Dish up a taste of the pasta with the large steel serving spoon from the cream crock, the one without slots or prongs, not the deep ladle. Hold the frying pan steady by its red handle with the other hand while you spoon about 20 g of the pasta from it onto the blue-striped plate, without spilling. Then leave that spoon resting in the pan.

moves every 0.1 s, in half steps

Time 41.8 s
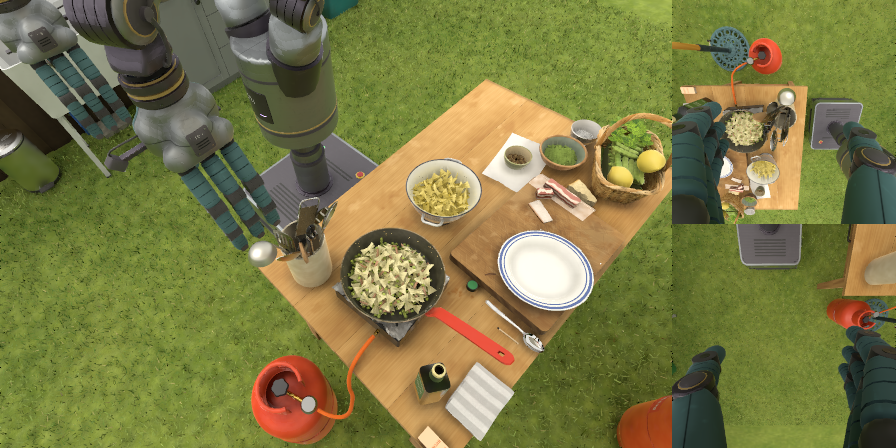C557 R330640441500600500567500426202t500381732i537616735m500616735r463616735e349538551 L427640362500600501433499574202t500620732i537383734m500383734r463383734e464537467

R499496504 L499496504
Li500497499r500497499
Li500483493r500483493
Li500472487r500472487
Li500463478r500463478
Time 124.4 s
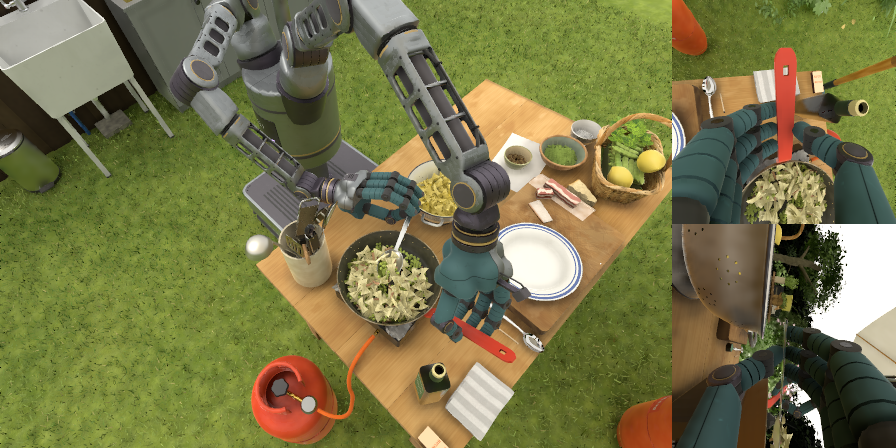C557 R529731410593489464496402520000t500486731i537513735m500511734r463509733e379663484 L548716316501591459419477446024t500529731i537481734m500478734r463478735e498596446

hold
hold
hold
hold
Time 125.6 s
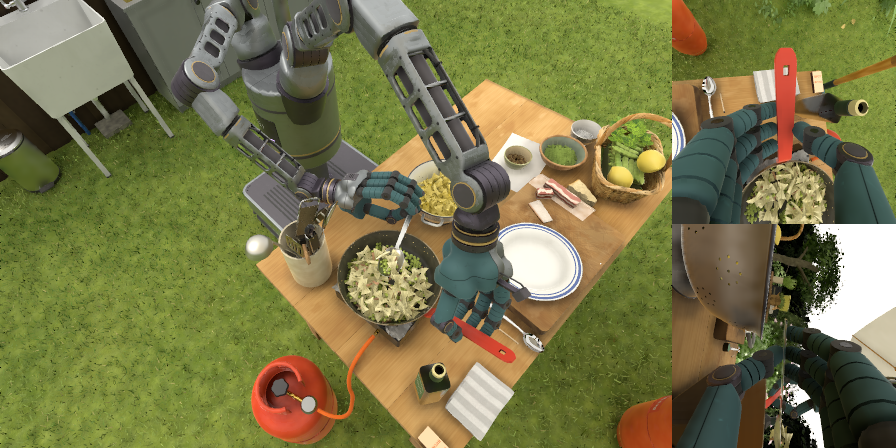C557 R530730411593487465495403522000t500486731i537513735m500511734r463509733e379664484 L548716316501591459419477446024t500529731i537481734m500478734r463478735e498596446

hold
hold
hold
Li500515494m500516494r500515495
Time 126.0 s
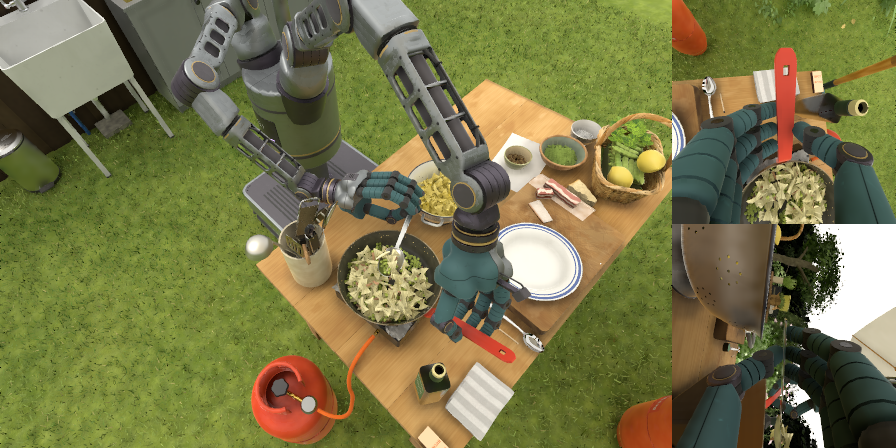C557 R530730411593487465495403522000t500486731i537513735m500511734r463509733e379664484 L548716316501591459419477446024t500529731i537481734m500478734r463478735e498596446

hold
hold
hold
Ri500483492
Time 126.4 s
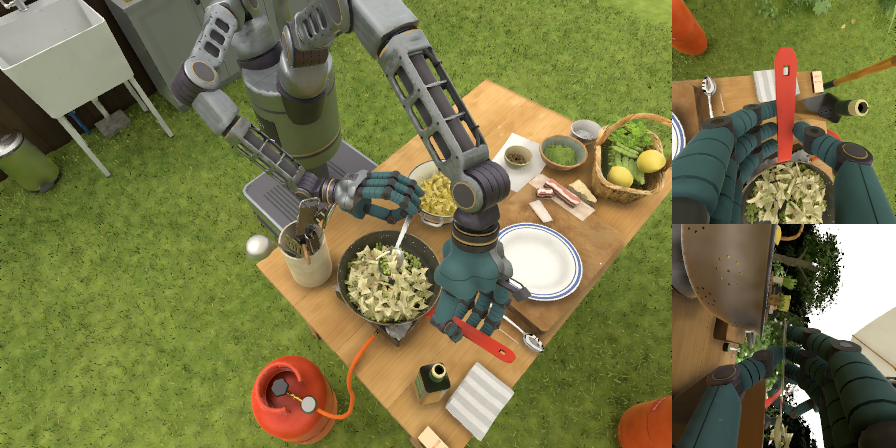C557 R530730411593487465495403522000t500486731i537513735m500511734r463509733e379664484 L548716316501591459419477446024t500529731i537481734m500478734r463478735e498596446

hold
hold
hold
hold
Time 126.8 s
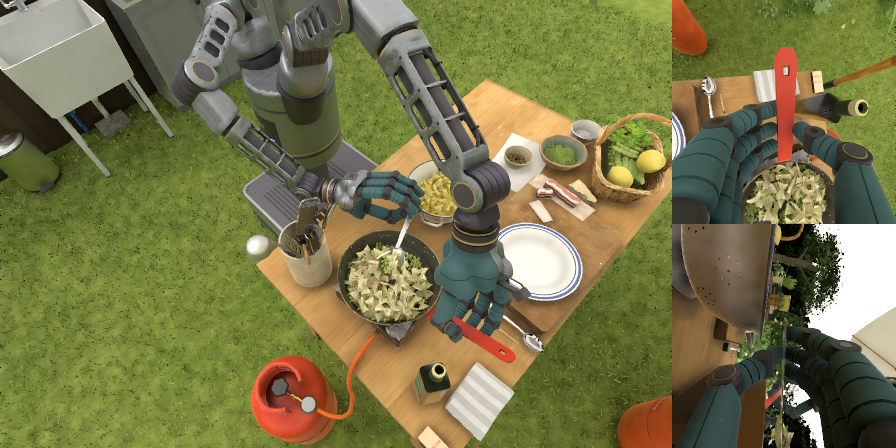C557 R530730411593487465495403522000t500486731i537512734m500511734r463510733e379664484 L548716316501591459419477446024t500529731i537481734m500478734r463478735e498596446

hold
hold
hold
hold
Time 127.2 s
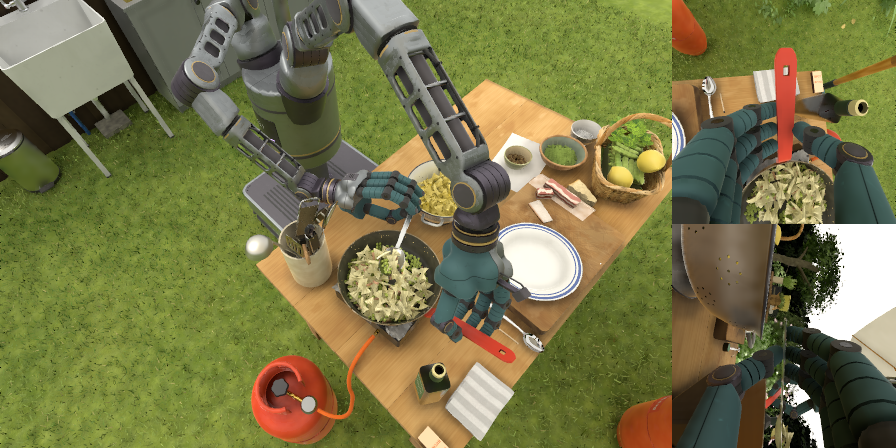C557 R530730411593487465495403522000t500486731i537512734m500511734r463510733e379664484 L548716316501591459419477446024t500529731i537481734m500478734r463478735e498596446

hold
hold
hold
hold
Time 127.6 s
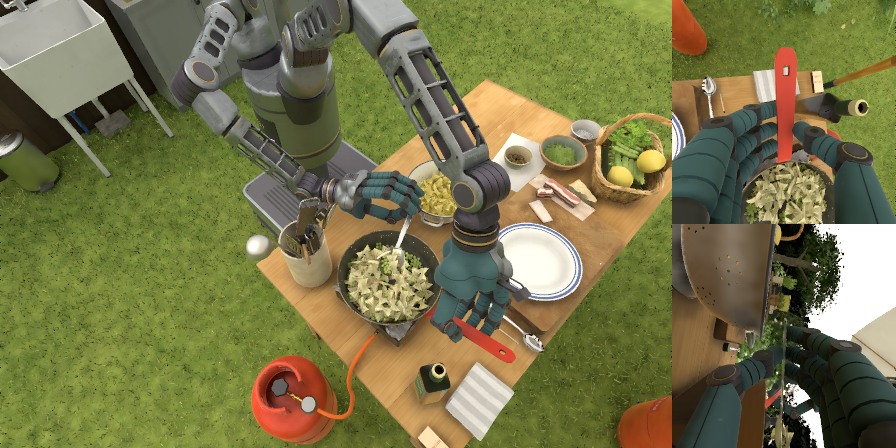C557 R530730411593487465495403522000t500486731i537512734m500511734r463510733e379664484 L548716316501591459419477446024t500529731i537481734m500478734r463478735e498596446

hold
hold
hold
hold
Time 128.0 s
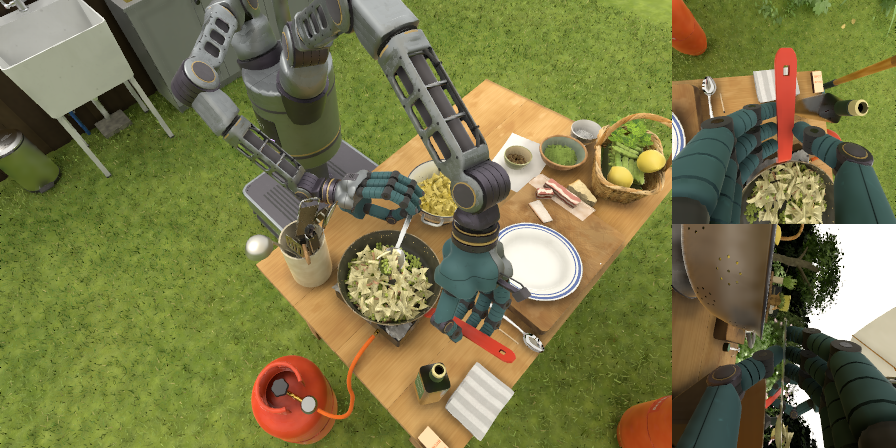C557 R530730411593487465495403522000t500486731i537512734m500511734r463510733e379664484 L548716316501591459419477446024t500529731i537481734m500478734r463478735e498596446

hold
hold
hold
hold
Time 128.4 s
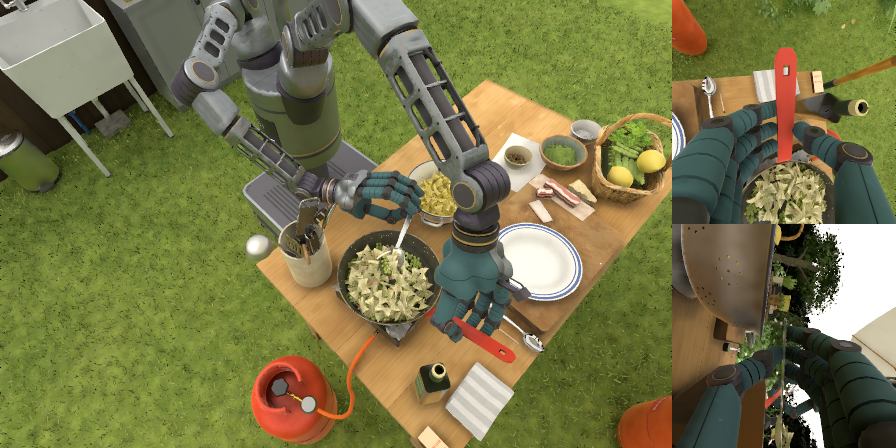C557 R530730411593487465495403522000t500486731i537512734m500511734r463510733e379664484 L548716316501591459419477446024t500529731i537481734m500478734r463478735e498596446

hold
hold
hold
hold
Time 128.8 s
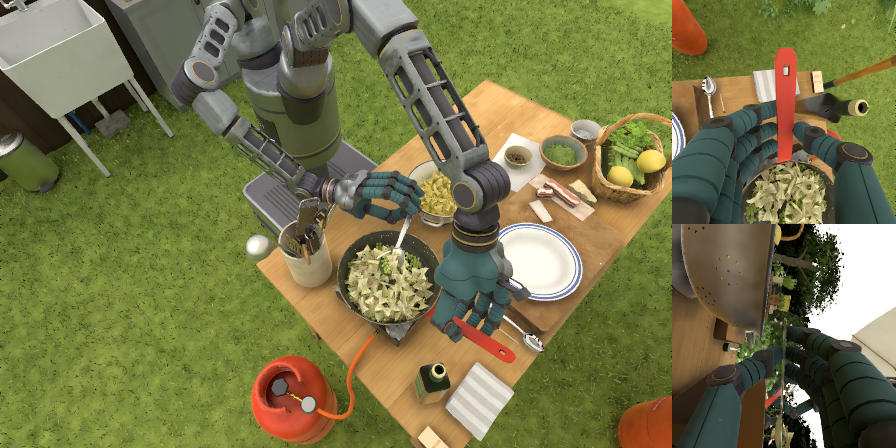C557 R530730411593487465495403522000t500486731i537512734m500511734r463510733e379664484 L548716316501591459419477446024t500529731i537481734m500478734r463478735e498596446

hold
hold
Ri500483492r500491496
hold
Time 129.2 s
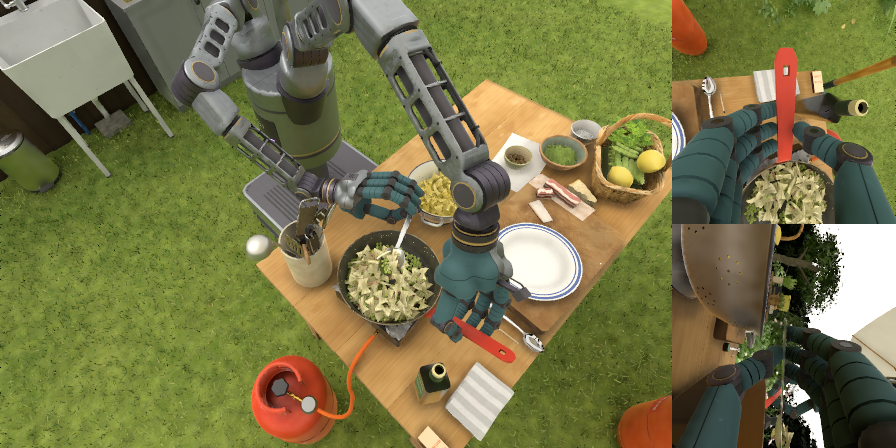C557 R530730411593487465495403522000t500486731i537512734m500511734r463510733e379664484 L548716316501591459419477446024t500529731i537481734m500478734r463478735e498596446

hold
hold
hold
hold
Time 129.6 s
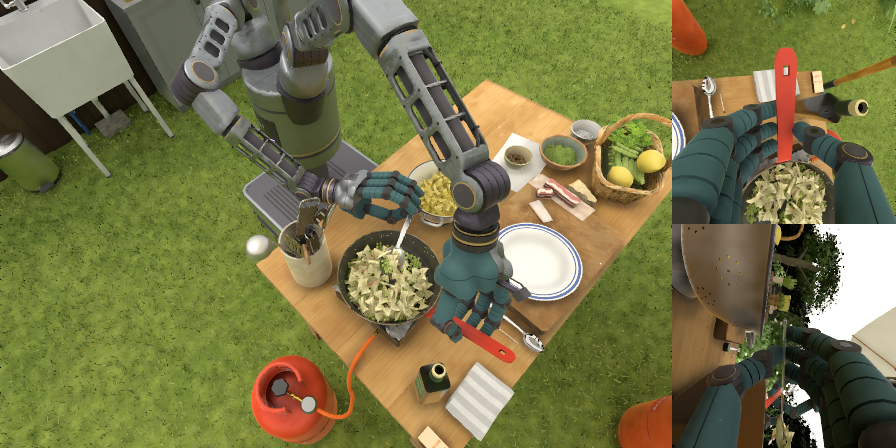C557 R530730411593487465495403522000t500486731i537512734m500511734r463510734e379664484 L548716316501591459419477446024t500529731i537481734m500478734r463478735e498596446

hold
hold
hold
hold
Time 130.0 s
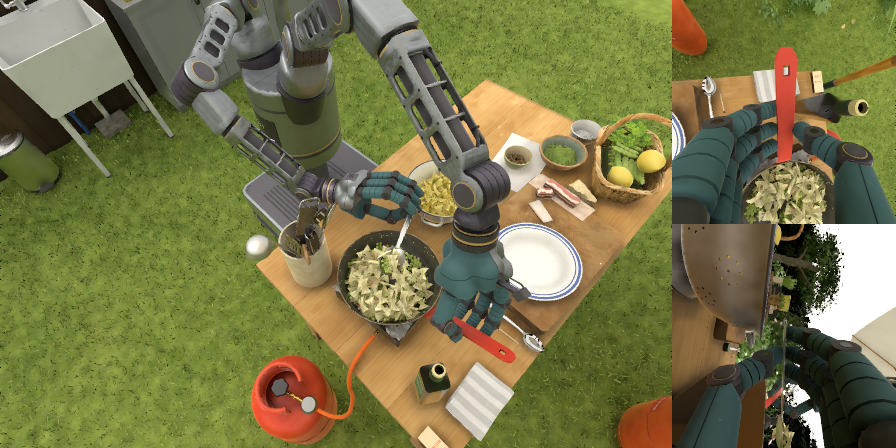C557 R530730411593487465495403522000t500486731i537512734m500511734r463510734e379664484 L548716316501591459419477446024t500529731i537481734m500478734r463478735e498596446

hold
hold
hold
hold
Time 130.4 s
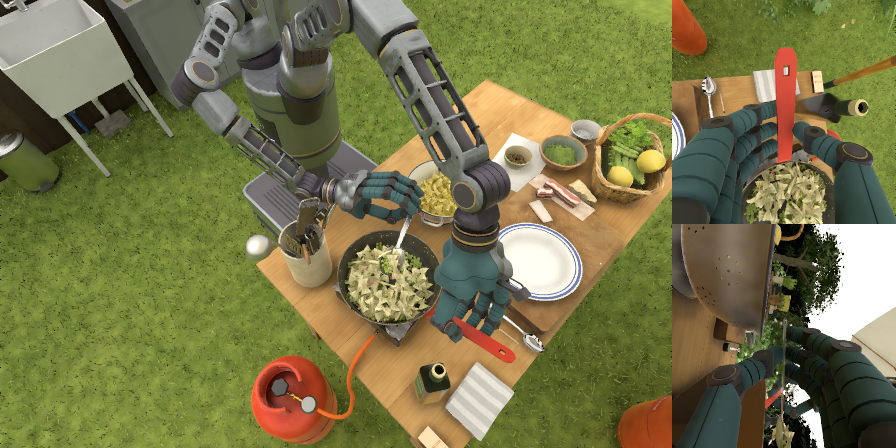C557 R530730411593487465495403522000t500486731i537512734m500511734r463510734e379664484 L548716316501591459419477446024t500529731i537481734m500478734r463478735e498596446

hold
hold
hold
hold
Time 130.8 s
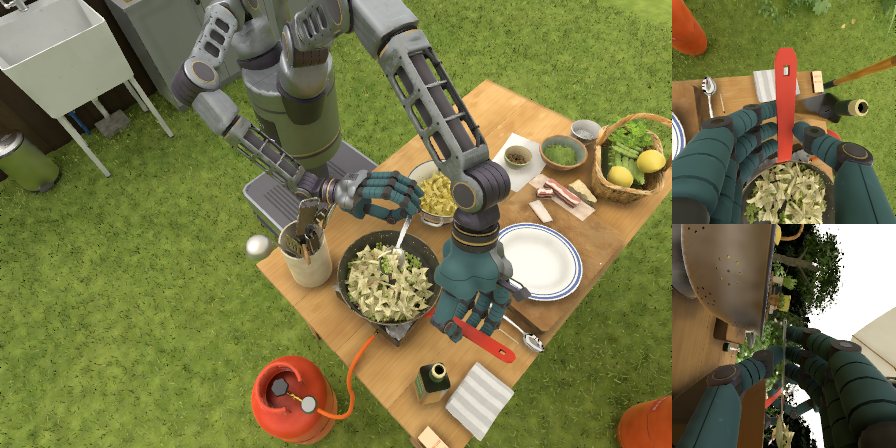C557 R530730411593487465495403522000t500486731i537512734m500511734r463510734e379664484 L548716316501591459419477446024t500529731i537481734m500478734r463478735e498596446

hold
hold
hold
hold
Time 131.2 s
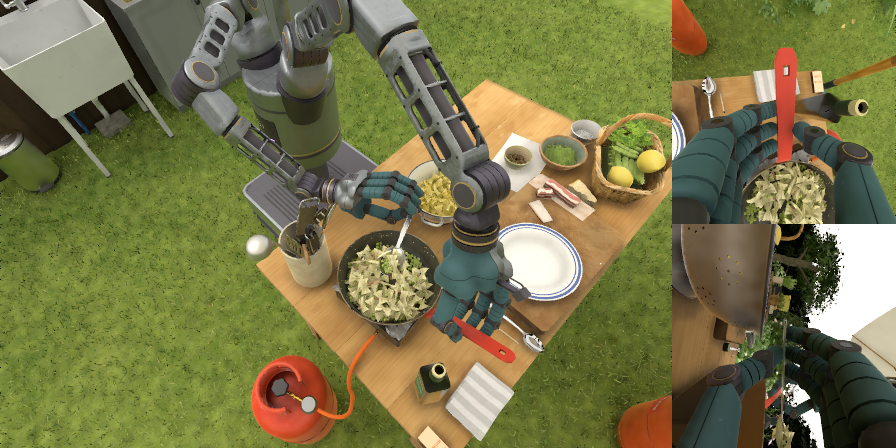C557 R530730411593487465495403522000t500486731i537512734m500511734r463510734e379664484 L548716316501591459419477446024t500529731i537481734m500478734r463478735e498596446

hold
hold
hold
hold
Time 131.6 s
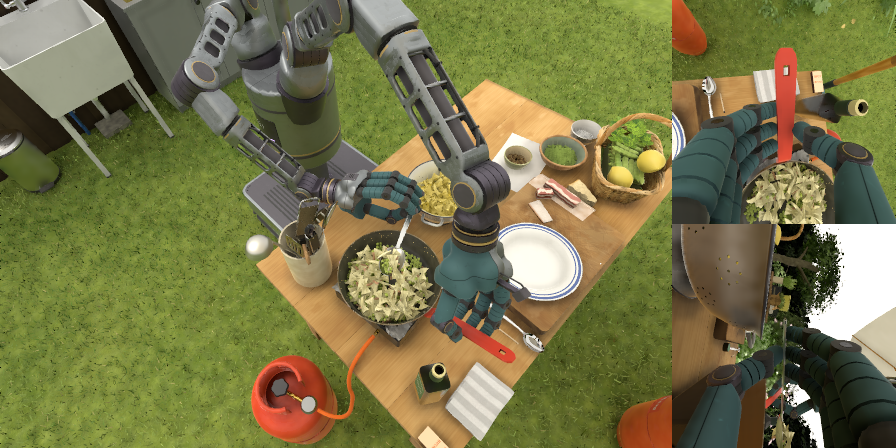C557 R530730411593487465495403522000t500486731i537512734m500511734r463510734e379664484 L548716316501591459419477446024t500529731i537481734m500478734r463478735e498596446

hold
hold
hold
hold
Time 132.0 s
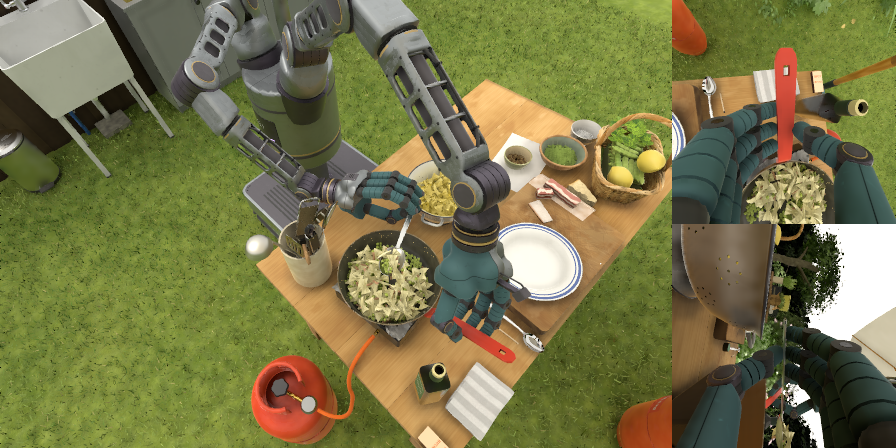C557 R530730411593487465495403522000t500486731i537512734m500511734r463510734e379664484 L548716316501591459419477446024t500529731i537481734m500478734r463478735e498596446

hold
hold
R509496505
R514496505
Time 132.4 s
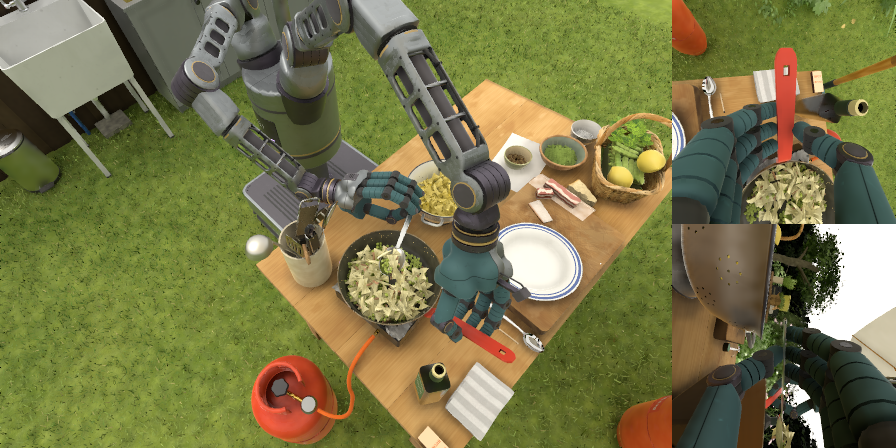C557 R530730411593487465495403522000t500486731i537512734m500511734r463510734e380664484 L548716316501591459419477446024t500529731i537481734m500478734r463478735e498596446

R498496503
R477494500499500502500
R489494501
R516494505
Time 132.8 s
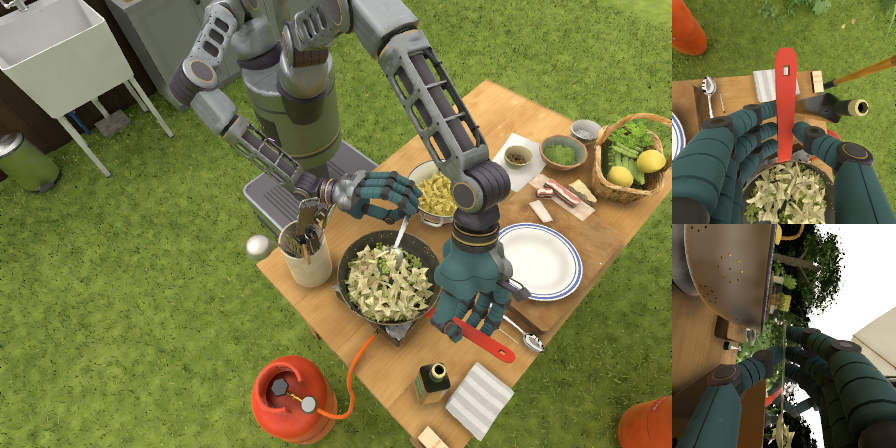C557 R528730410593488465496403522000t500486731i537512734m500511734r463510734e379663484 L548716316501591459419477446024t500529731i537481734m500478734r463478735e499596446

R509496505
R483496499
R480496500
R502494504
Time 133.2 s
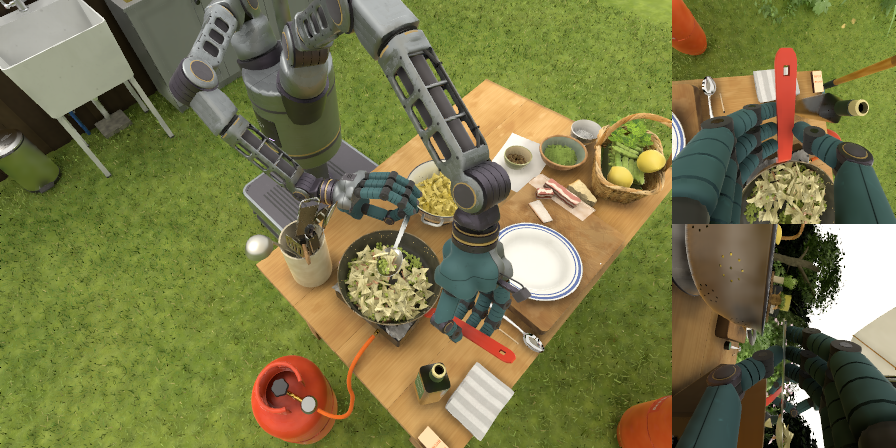C557 R528730410593488465496403522000t500486731i537512734m500511734r463510734e378663484 L548716316501591459419477446024t500529731i537481734m500478734r463478735e499596446

R514494505
R508496503
hold
hold
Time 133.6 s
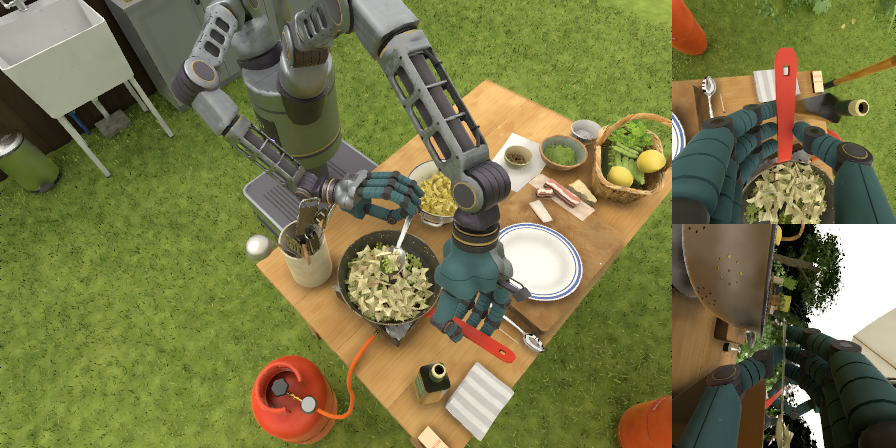C557 R530730410593488465496403522000t500486731i537512734m500511734r463510734e379664484 L548716316501591459419477446024t500529731i537481734m500478734r463478735e498596446

hold
hold
hold
hold
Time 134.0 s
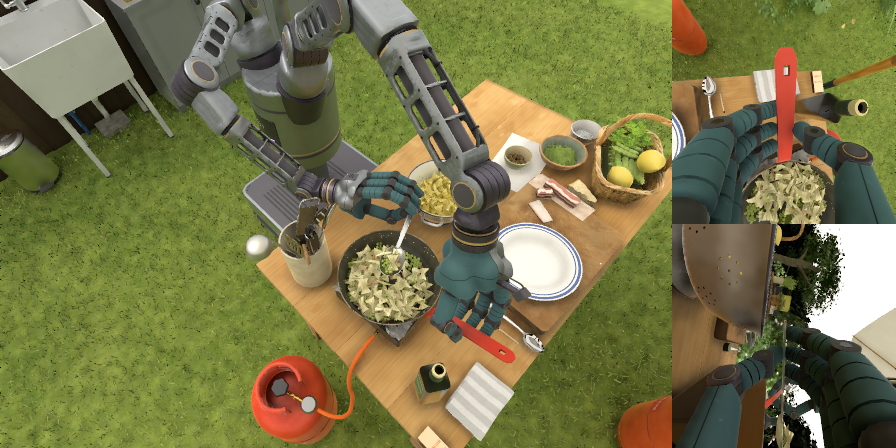C557 R530730411593488465496403522000t500486731i537512734m500511734r463510734e379664484 L548716316501591459419477446024t500529731i537481734m500478734r463478735e498596446

hold
hold
hold
hold
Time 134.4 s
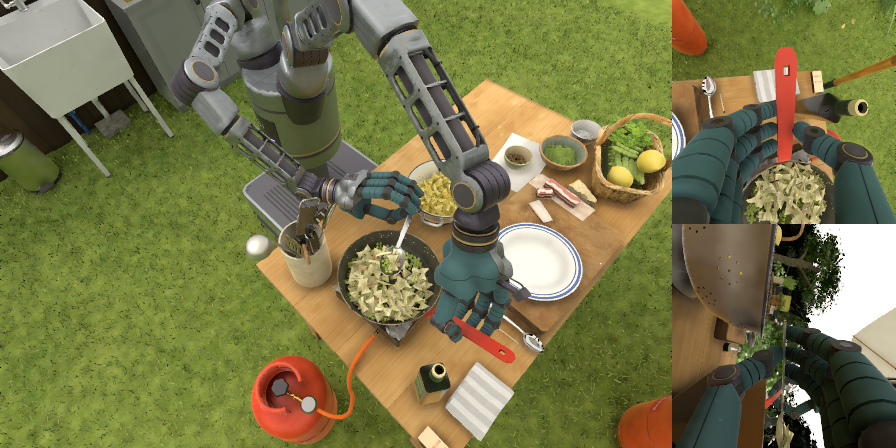C557 R530730411593488465496403522000t500486731i537512734m500511734r463510734e379664484 L548716316501591459419477446024t500529731i537481734m500478734r463478735e498596446

hold
hold
hold
hold
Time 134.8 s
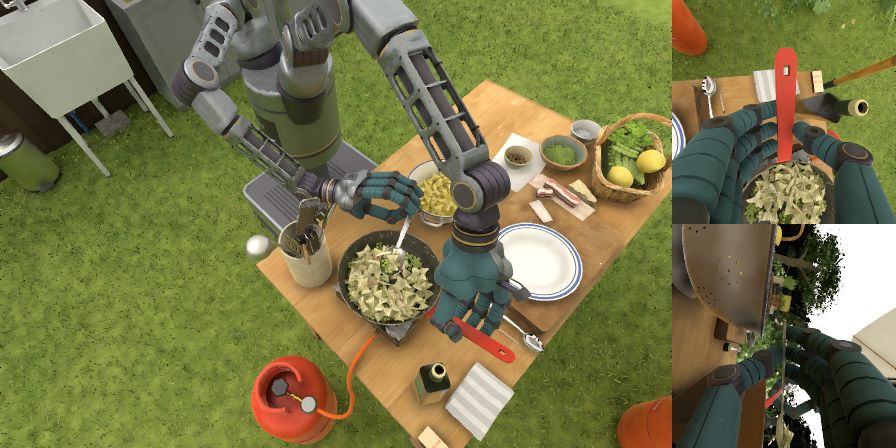C557 R530730411593488465496403522000t500486731i537512734m500511734r463510734e379664484 L548716316501591459419477446024t500529731i537481734m500478734r463478735e498596446

hold
hold
hold
hold
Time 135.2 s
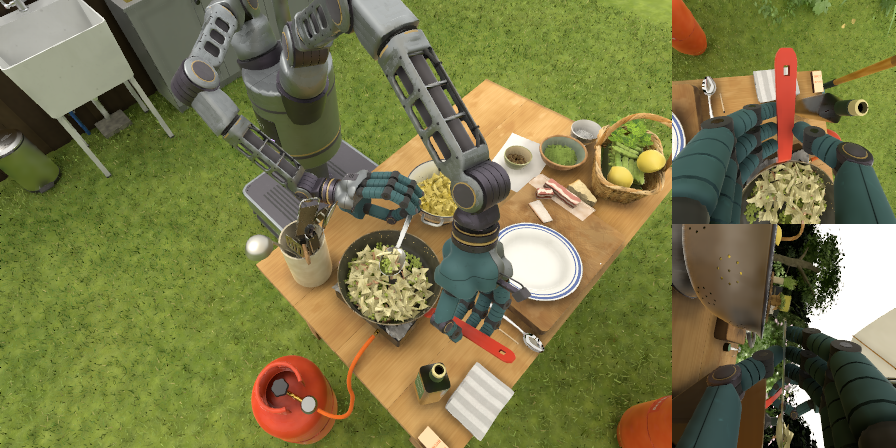C557 R530730411593488465496403522000t500486731i537512734m500511734r463510734e379664484 L548716316501591459419477446024t500529731i537481734m500478734r463478735e498596446

hold
hold
hold
hold
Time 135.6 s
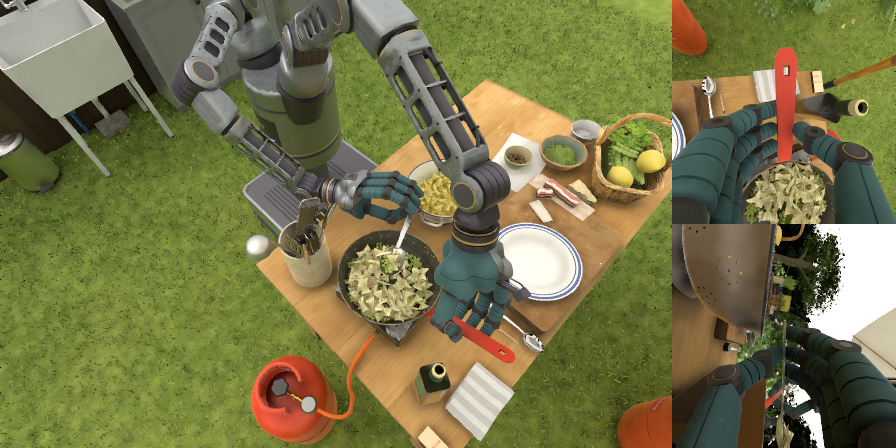C557 R530730411593488465496403522000t500486731i537512734m500511734r463510734e379664484 L548716316501591459419477446024t500529731i537481734m500478734r463478735e498596446

hold
hold
hold
hold
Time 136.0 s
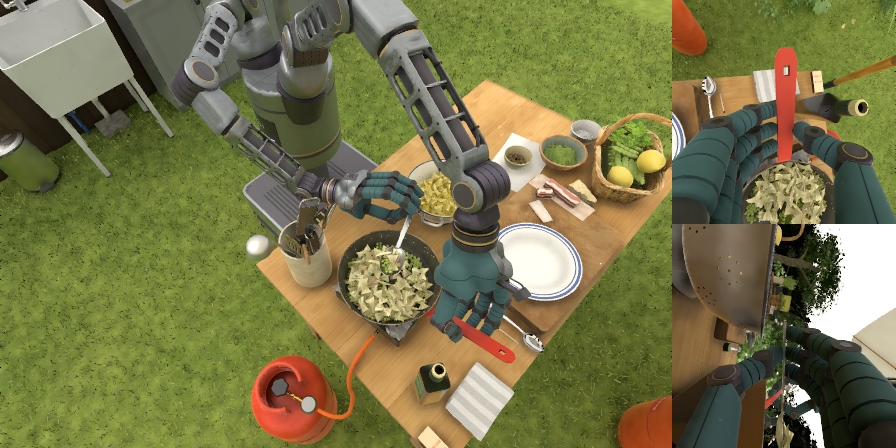C557 R530730411593488465496403522000t500486731i537512734m500511734r463510734e379664484 L548716316501591459419477446024t500529731i537481734m500478734r463478735e498596446

hold
hold
hold
hold
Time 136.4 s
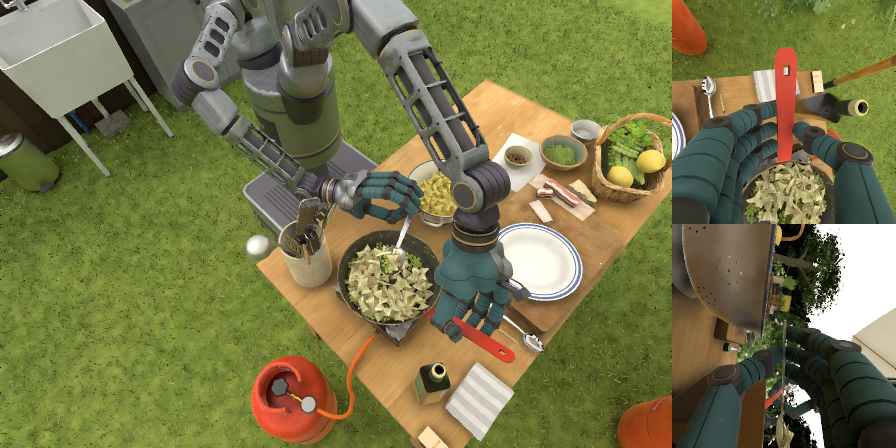C557 R530730411593488465496403522000t500486731i537512734m500511734r463510734e379664484 L548716316501591459419477446024t500529731i537481734m500478734r463478735e498596446

hold
hold
hold
hold
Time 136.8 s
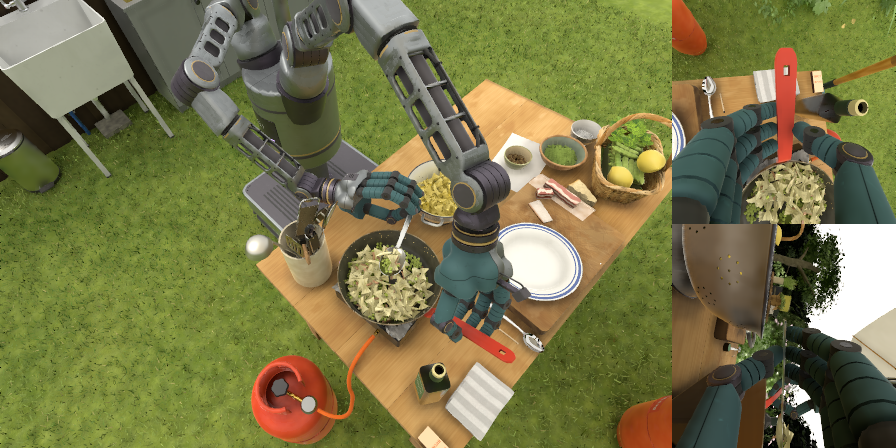C557 R530730411593488465496403522000t500486731i537512734m500511734r463510734e379664484 L548716316501591459419477446024t500529731i537481734m500478734r463478735e498596446

Rt500524488i500483492r500491496
hold
hold
hold
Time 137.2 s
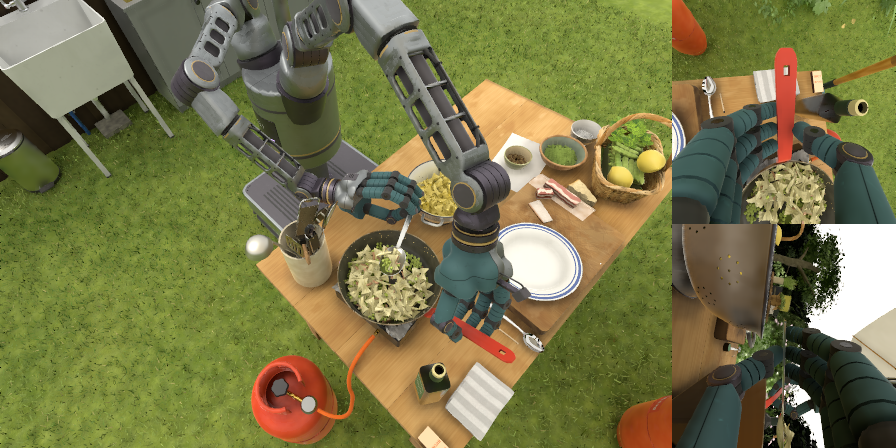C557 R530730411593488465496403522000t500486731i537512734m500511734r463510734e379664484 L548716316501591459419477446024t500529731i537481734m500478734r463478735e498596446

hold
hold
hold
hold
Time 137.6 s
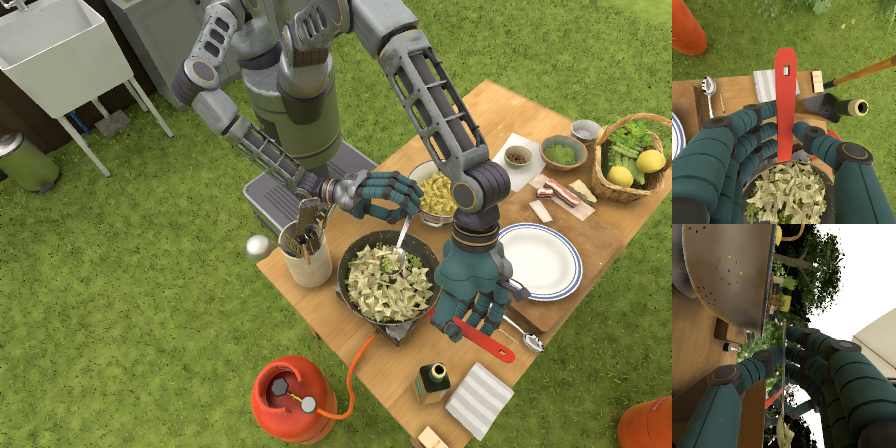C557 R530730411593488465496403522000t500486731i537512734m500511734r463510734e379664484 L548716316501591459419477446024t500529731i537481734m500478734r463478735e498596446

hold
hold
hold
hold
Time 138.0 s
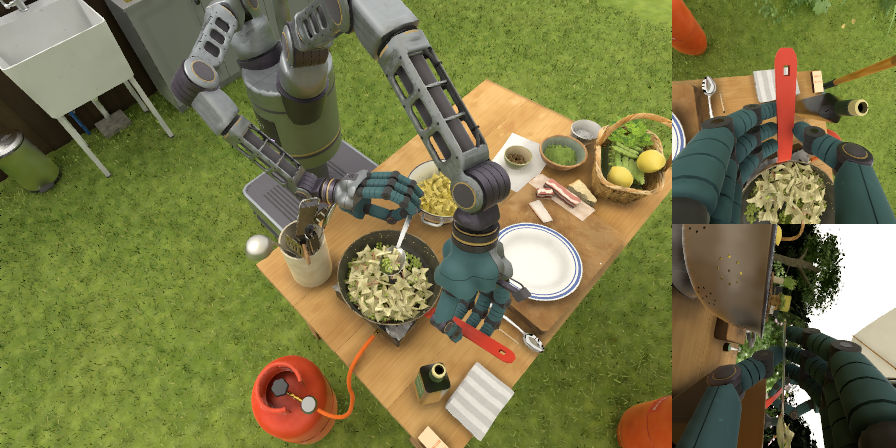C557 R530730411593488465496403522000t500486731i537512734m500511734r463510734e379664484 L548716316501591459419477446024t500529731i537481734m500478734r463478735e498596446

hold
hold
hold
hold
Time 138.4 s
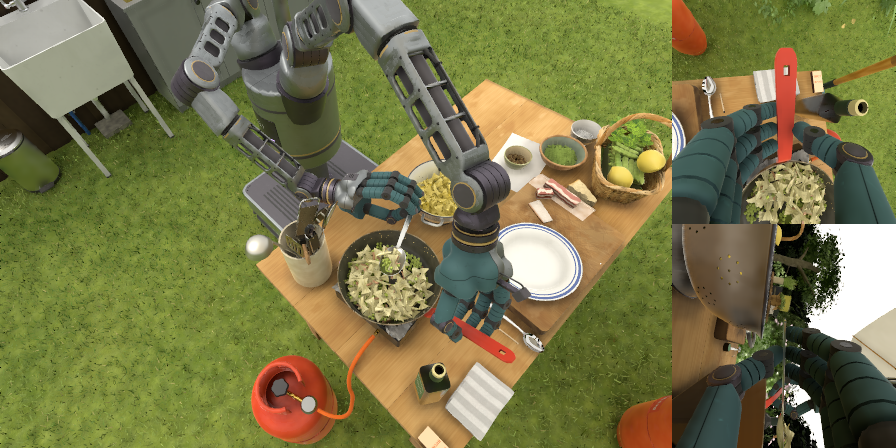C557 R530730411593488465496403522000t500486731i537512734m500511734r463510734e379664484 L548716316501591459419477446024t500529731i537481734m500478734r463478735e498596446

hold
hold
hold
hold
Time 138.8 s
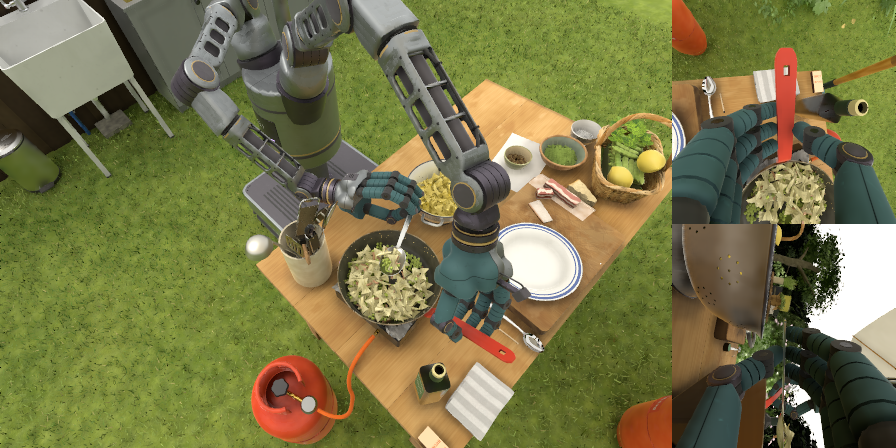C557 R530730411593488465496403522000t500486731i537512734m500511734r463510734e379664484 L548716316501591459419477446024t500529731i537481734m500478734r463478735e498596446

hold
Lt500473489i500516493r500514496
hold
hold
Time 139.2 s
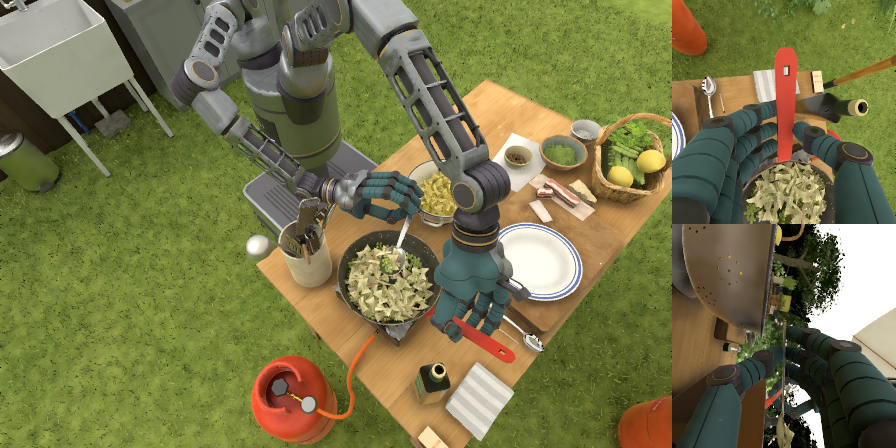C557 R530730411593488465496403522000t500486731i537512734m500511734r463510734e379664484 L548716316501591459419477446024t500529731i537481734m500478734r463478735e498596446

hold
hold
hold
hold
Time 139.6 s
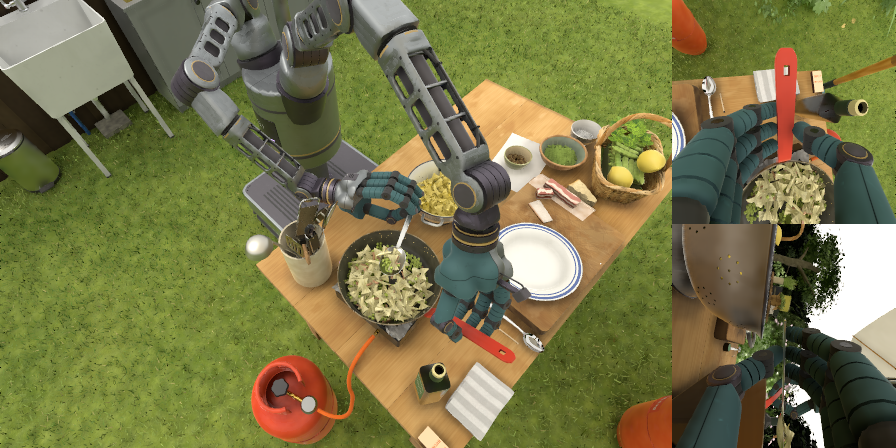C557 R530730411593488465496403522000t500486731i537512734m500511734r463510734e379664484 L548716316501591460419477446024t500529731i537481734m500478734r463478735e498597446

hold
hold
hold
hold
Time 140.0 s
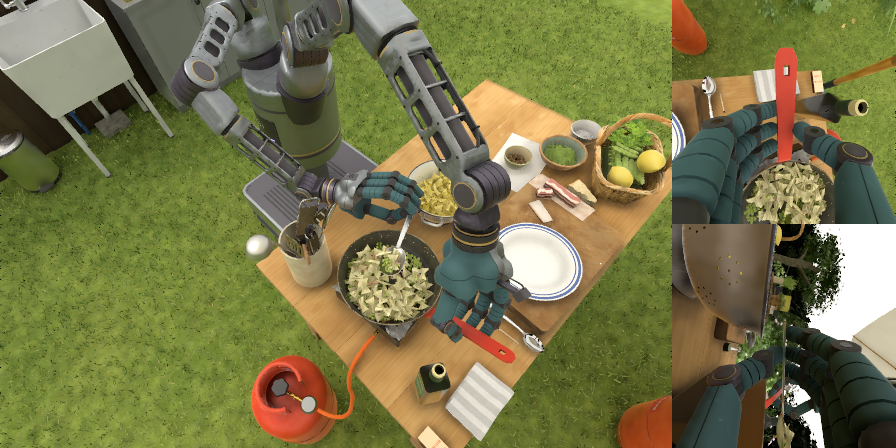C557 R530730411593488465496403522000t500486731i537512734m500511734r463510734e379664484 L548716316501591460419477446024t500529731i537481734m500478734r463478735e498597446

hold
hold
hold
hold
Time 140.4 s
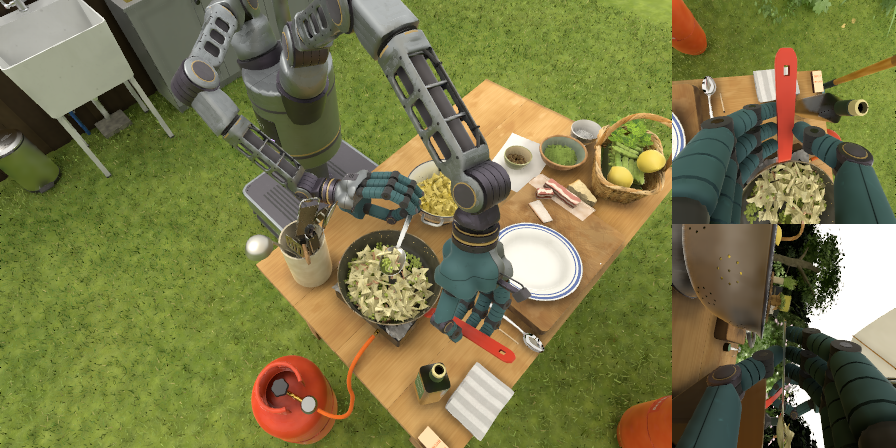C557 R530730411593488465496403522000t500486731i537512734m500511734r463510734e379664484 L548716316501591460419477446024t500529731i537481734m500478734r463478735e498597446

hold
hold
hold
hold
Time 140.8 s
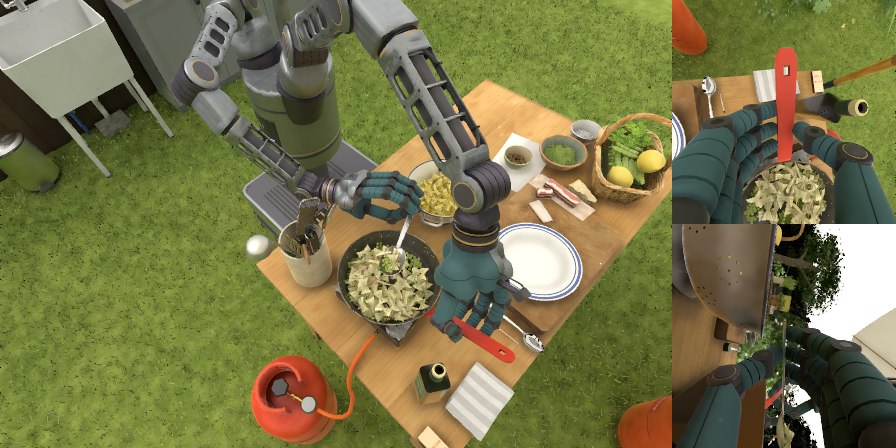C557 R530730411593488465496403522000t500486731i537512734m500511734r463510734e379664484 L548716316501591460419477446024t500529731i537481734m500478734r463478735e498596446

hold
hold
hold
hold
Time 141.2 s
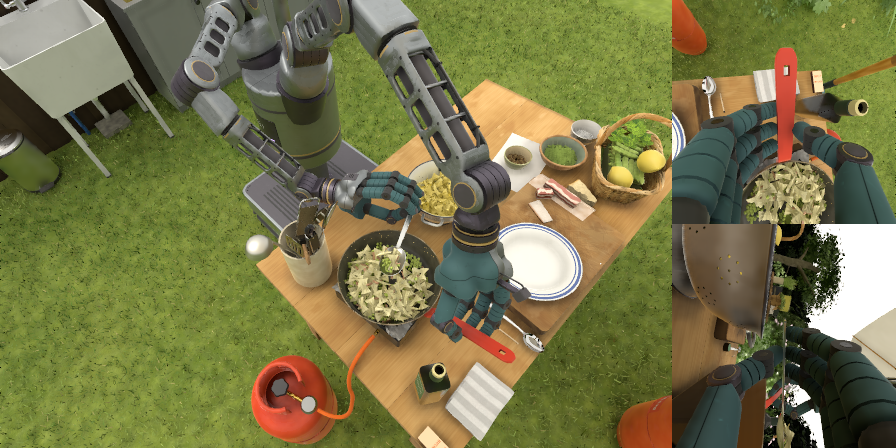C557 R530730411593488465496403522000t500486731i537512734m500511734r463510734e379664484 L548716316501591460419477446024t500529731i537481734m500478734r463478735e498596446

hold
hold
hold
hold
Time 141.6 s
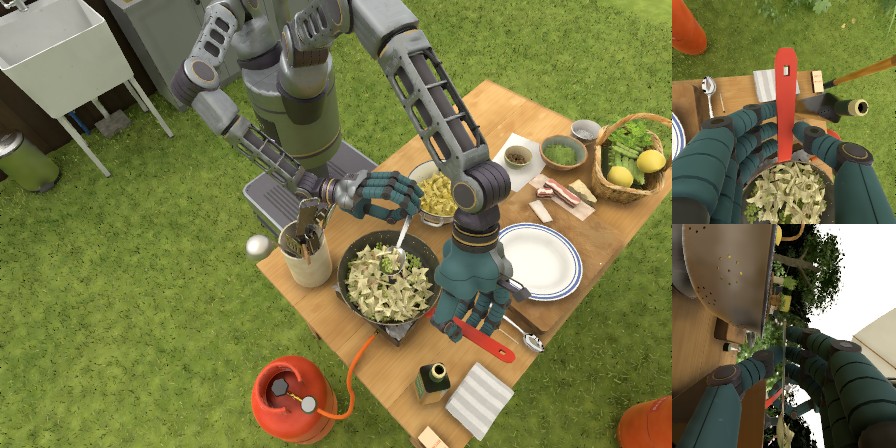C557 R530730411593488465496403522000t500486731i537512734m500511734r463510734e379664484 L548716316501591460419477446024t500529731i537481734m500478734r463478735e498596446

hold
hold
hold
hold
